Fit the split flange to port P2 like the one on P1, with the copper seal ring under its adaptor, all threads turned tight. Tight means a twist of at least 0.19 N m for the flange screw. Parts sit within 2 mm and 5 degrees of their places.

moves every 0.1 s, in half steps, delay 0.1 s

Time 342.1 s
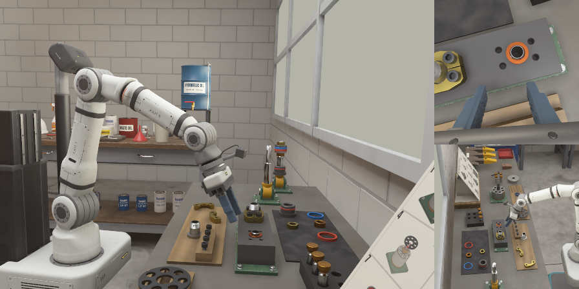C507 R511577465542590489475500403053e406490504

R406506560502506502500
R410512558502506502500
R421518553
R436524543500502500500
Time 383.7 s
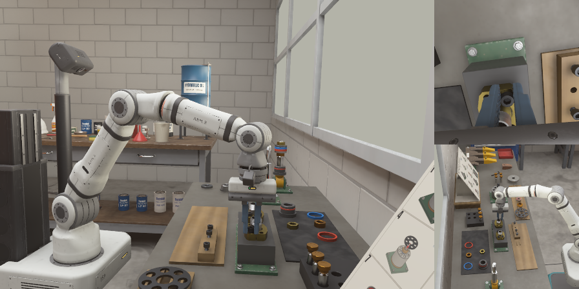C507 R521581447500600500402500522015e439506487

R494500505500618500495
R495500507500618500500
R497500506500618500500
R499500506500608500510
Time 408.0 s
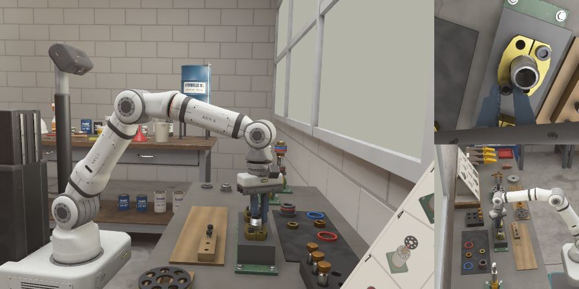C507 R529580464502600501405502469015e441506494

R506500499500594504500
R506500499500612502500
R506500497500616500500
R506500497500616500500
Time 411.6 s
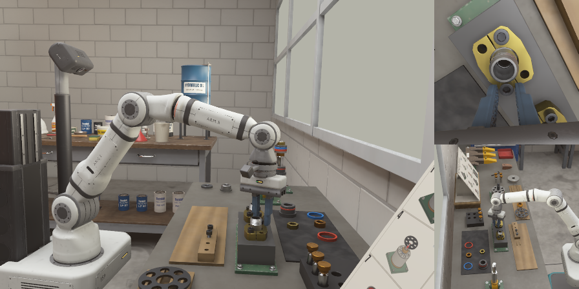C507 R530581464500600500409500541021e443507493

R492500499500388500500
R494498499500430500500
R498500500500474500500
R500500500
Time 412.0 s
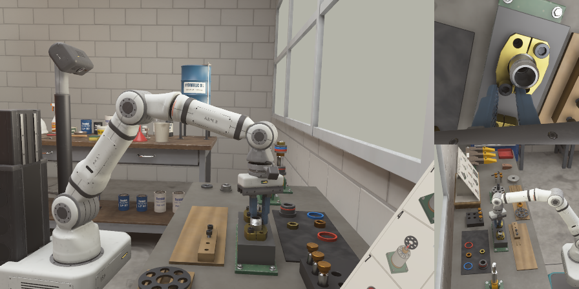C507 R528581464500600500405500469021e442506494

R500500500500500500500
R500500500500502500491
R502500500500510500500
R502500502500524500500
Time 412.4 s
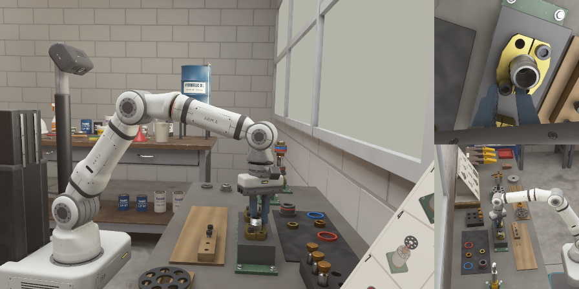C507 R528581464500600500405500468018e442506494

R504500502500562500500
R508500501500598500500
R508498499500616500496
R508498497500618500500
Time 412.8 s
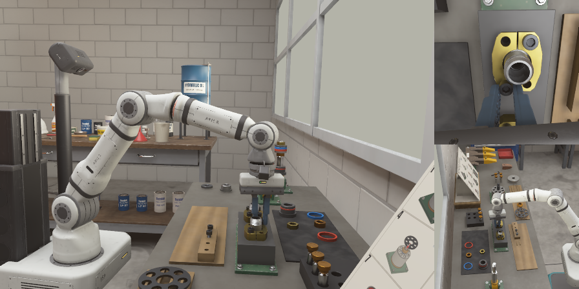C507 R529581464500600500400500509015e443507494

R508498495500618500500
R507498493500618498500
R505498493500620498500
R503498494500610498510
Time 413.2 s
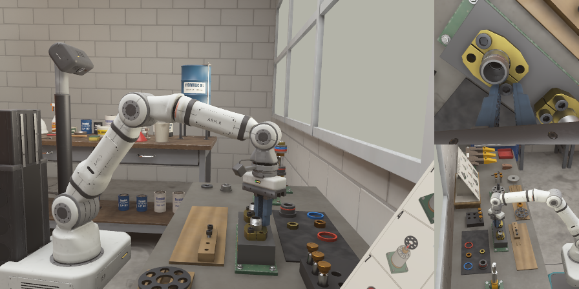C507 R531581463499600500442500581015e444508493

R502498496500562500506
R500498500500502500500
R498500502500442500500
R497500506500400500500
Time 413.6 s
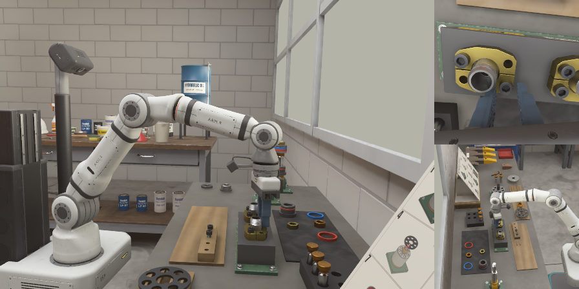C507 R531581462500600500484500599022e444508493

R495500509500382500500
R495500507500380500500
R492498505500380498500
R492498503500378498500
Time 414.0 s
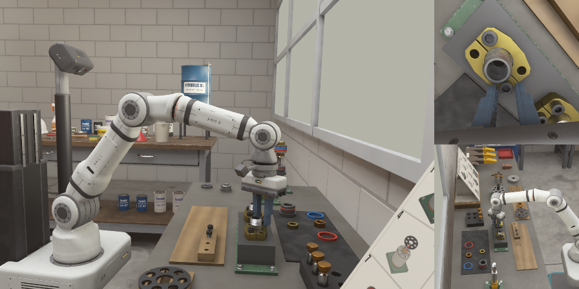C507 R530581464500600500419500558021e443507493

R490498501500378500500
R492500499498388500491
R496500498498438500500
R500498500500498500500
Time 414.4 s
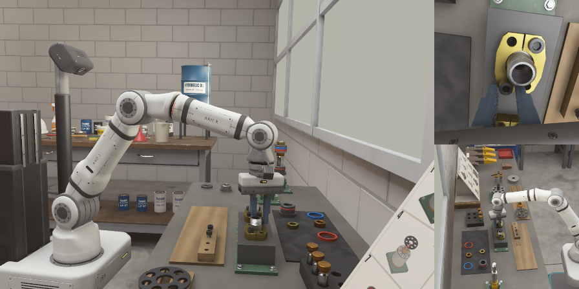C507 R529581464500600500403500477021e442506494

R504500502502558500500
R506500501500598500500
R508500499500618500495
R508500497502622500500
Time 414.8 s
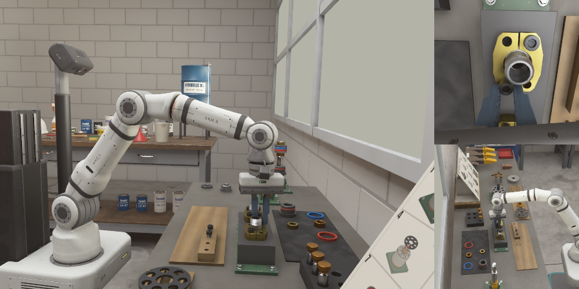C507 R529581464500600500400500506016e442506494

R508498495502622500500
R508498495500620500500
R505498493500620500500
R503498494500612500510
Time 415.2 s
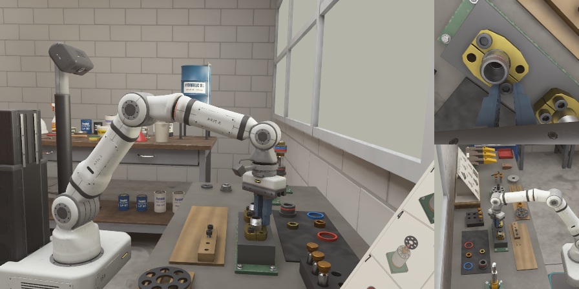C507 R531581463500600500442500581015e444508493

R504498496500562500505
R502498500500502500500
R498500504500442500500
R497500506500402498500
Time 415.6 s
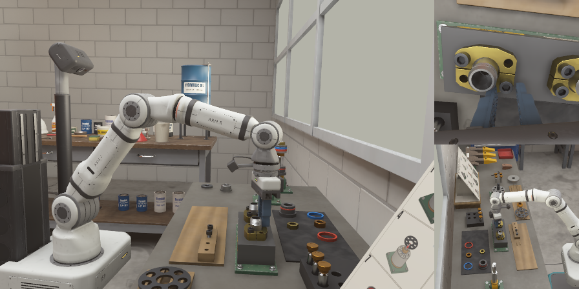C507 R532581462500600500483500599020e445508493

R495500507500384498500
R493500507500380500500
R492500505498378500500
R492500503498378500500
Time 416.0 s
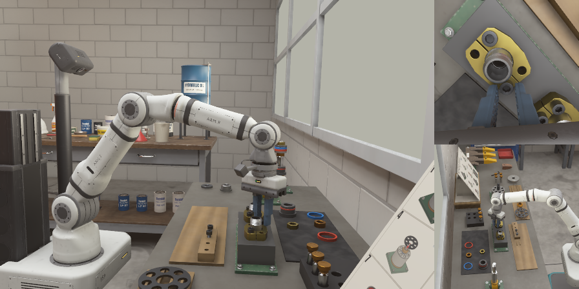C507 R531581464500600500419500559020e443507493

R490498501500380500500
R492498501500388500500
R494498499500428500500
R498500500500472500500
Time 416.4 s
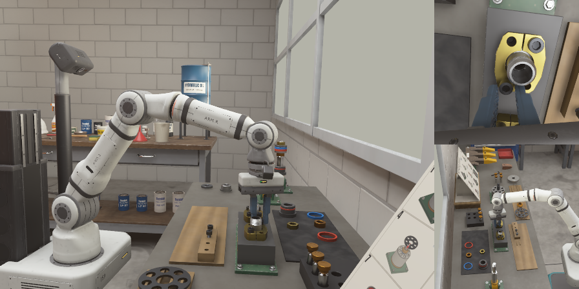C507 R529581464500600500403500477020e442506494

hold
R500500500
R500500500500502500491
R500500500500510500500
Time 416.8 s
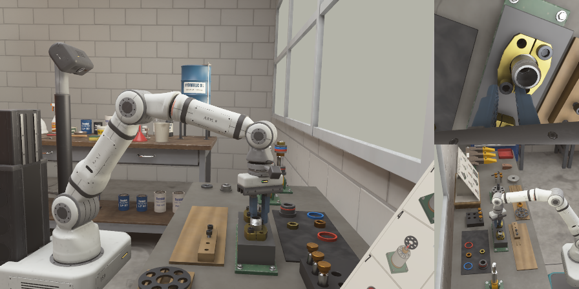C507 R529581464500600500406500465020e442506494

R502500500500524500500
R504500500500562500500
R508500499500600500500
R508500497500618500495
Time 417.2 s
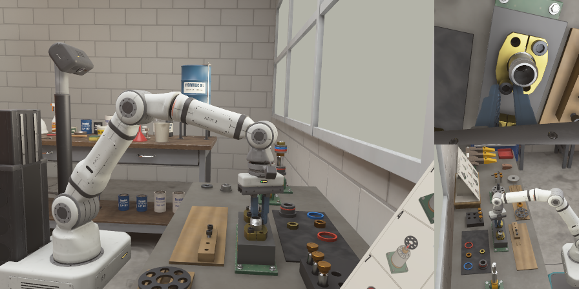C507 R529581464500600500401500486015e442506494

R508500497500620500500
R508500495500620500500
R507500493502620500500
R505500491502620500500
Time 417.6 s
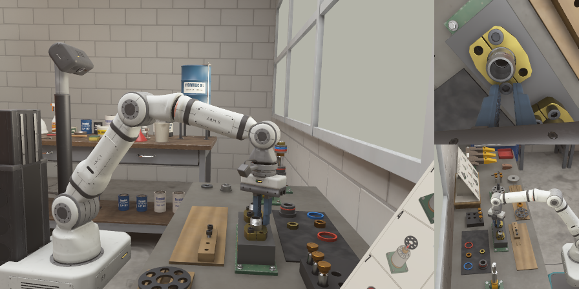C507 R531581464500600500425500566015e444507493

R503500492500612500510
R501500494498564500505
R500500498498504498500
R498498504500442498500
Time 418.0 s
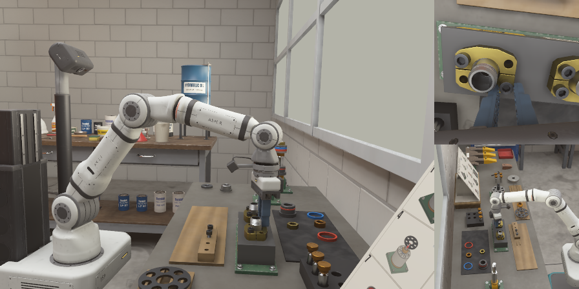C507 R531581462499600500488500599022e445508492

R497498508500400500500
R497500508500382500500
R495500507500380500500
R492500505500380500500
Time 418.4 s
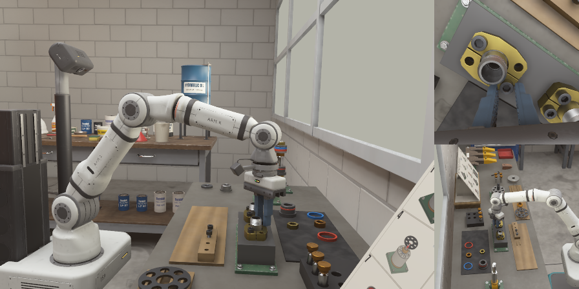C507 R531581463500600500434500575020e444508493

R490500503498380500500
R490500501498380500500
R492498501500390500491
R496500498500438500500
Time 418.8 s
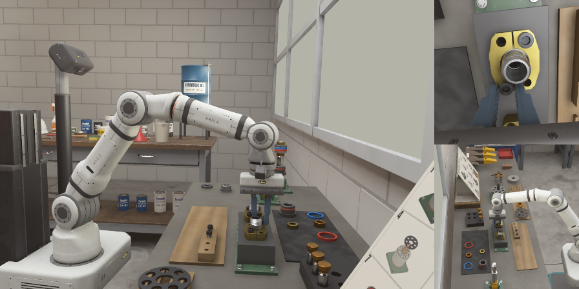C507 R529581464500600500400500497020e442506494

R500500500500498500500
R504500500500558500500
R508500501502598500500
R508498499502616500500
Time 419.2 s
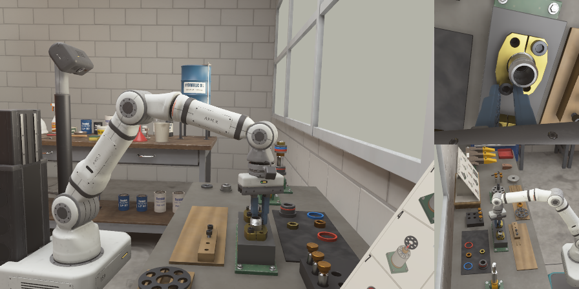C507 R529581464500600500401500488015e442506494

R508498497500620500496
R508498495500620500500
R507498493500620500500
R505498493500620500500
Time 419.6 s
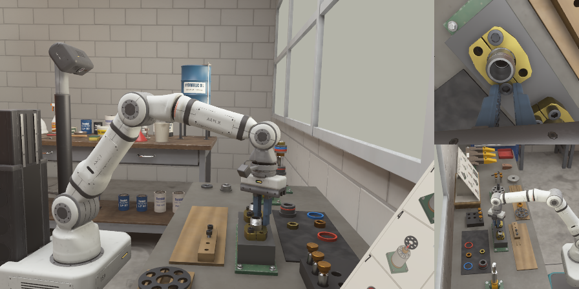C507 R531581464500600500426500567015e444507493

R505498491500610500510
R504498496500562498506
R502498498500504498500
R498500504498444500500
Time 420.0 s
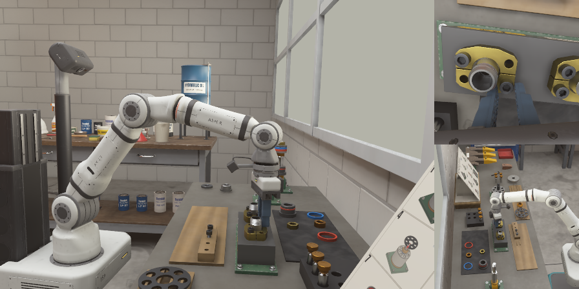C507 R532581462500600500487500599024e444508492

R497500506498402500500
R495500509500382500500
R493500507500380500500
R492500505500380500500
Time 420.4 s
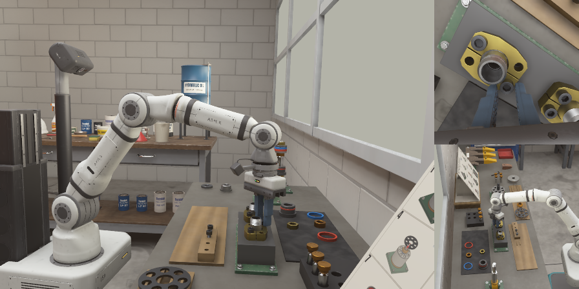C507 R531581463500600500434500575021e444508493

R492500503500380500500
R492498501500380500500
R492498499500388500500
R494498499500430500500
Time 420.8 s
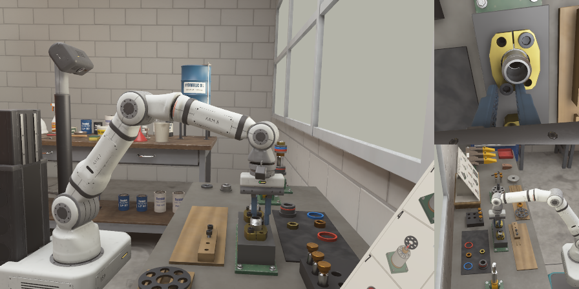C507 R529581464500600500400500498021e442506494

R498500500500474500500
hold
R500500500
R500500500500502500491
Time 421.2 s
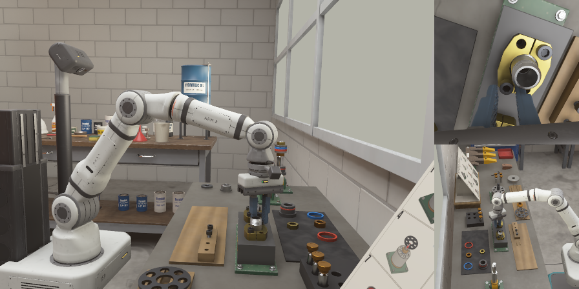C507 R529581464500600500406500467021e442506494

R500500500500510500500
R500500500500524500500
R504500500500562500500
R506500499500598500500
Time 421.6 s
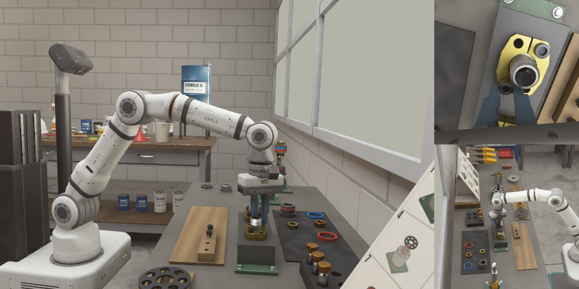C507 R529581464500600500403500475016e442506494

R508500499500616500495
R508500497500618500500
R508500495500620500500
R507500493500620500500
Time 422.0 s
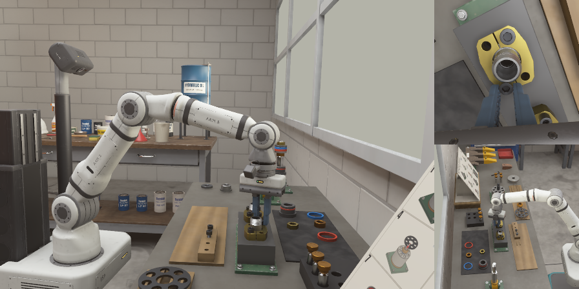C507 R530581464500600500413500549016e443507493

R505500493500620500500
R503500492500610500510
R502498496500562500505
R502500500500502500500
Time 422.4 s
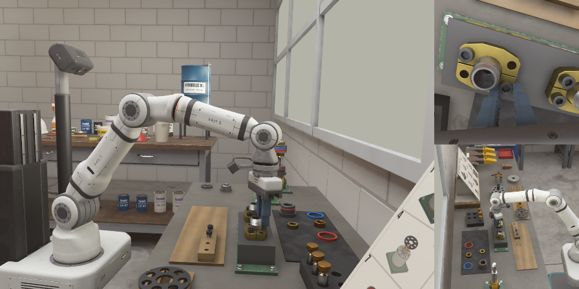C507 R531581463500600500480500598018e444508493

R498500504500442498500
R497500506500402498500
R495498507500384500500
R495500507500382500500
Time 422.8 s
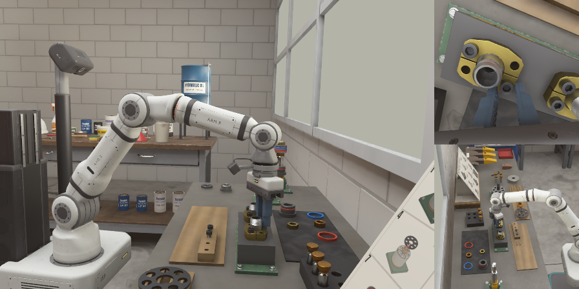C507 R531581463500600500452500588021e444508493

R492500505500382500500
R490498503498382500500
R492500501498380500500
R492500501500390500491
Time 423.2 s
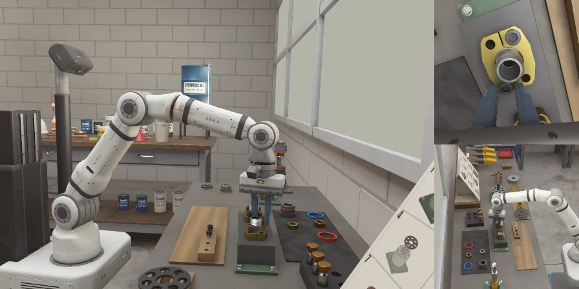C507 R530581464500600500402500521021e442507494

hold
R500500500500498500500
R504500500500556500500
R506500499500596500500
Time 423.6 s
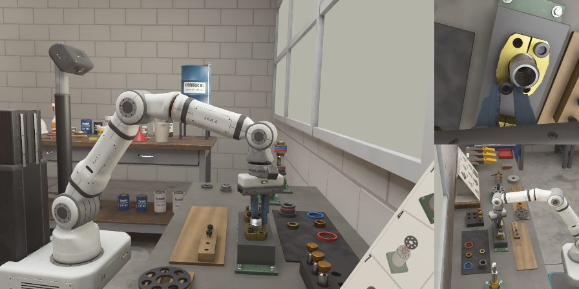C507 R529581464500600500403500476015e442506494

R508500497500616500495
R508500495502620500500
R508500495502620500500
R505500493500618500500
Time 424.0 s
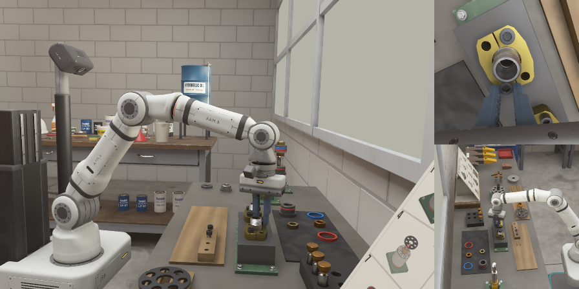C507 R530581464500600500414500550015e443507493

R505500491500618500500
R503500492500610500510
R501498494500562500506
R500498498500502500500
